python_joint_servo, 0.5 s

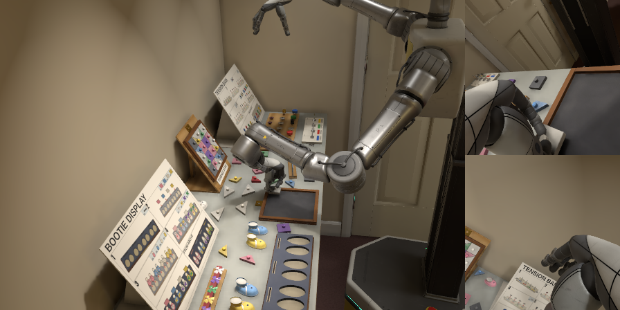R joints 103 43 -55 88 -109 98 -117, 625 -11 518, 5 0 -100, 100 0 5, 104, tips 9 -10 133, 25 112 135, 7 113 135, -11 113 131. L joints 29 46 -23 91 94 -100 -87, 535 315 31, -3 -5 -100, 50 87 -6, 0, tips 18 -39 122, 19 -63 124, 7 -47 75, -11 -44 67. Torso joints 768. Camera 194 1583 880, 32 -82 -47, -94 -33 -6
right.servo_j([1.795, 0.746, -0.964, 1.540, -1.910, 1.713, -2.036])
right.gripper.move(0.104)
right.move_thumb(0.009, -0.010, 0.133)
right.move_index(0.025, 0.112, 0.135)
right.move_middle(0.007, 0.113, 0.135)
right.move_ring(-0.011, 0.113, 0.131)
left.servo_j([0.500, 0.803, -0.410, 1.593, 1.643, -1.743, -1.519])
left.gripper.move(0.000)
left.move_thumb(0.018, -0.039, 0.122)
left.move_index(0.019, -0.063, 0.124)
left.move_middle(0.007, -0.047, 0.075)
left.move_ring(-0.011, -0.044, 0.067)
torso.move(0.768)

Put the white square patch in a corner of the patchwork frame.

left.servo_j([0.501, 0.787, -0.424, 1.564, 1.624, -1.731, -1.541])
left.move_thumb(0.018, -0.040, 0.122)
left.move_index(0.019, -0.061, 0.123)
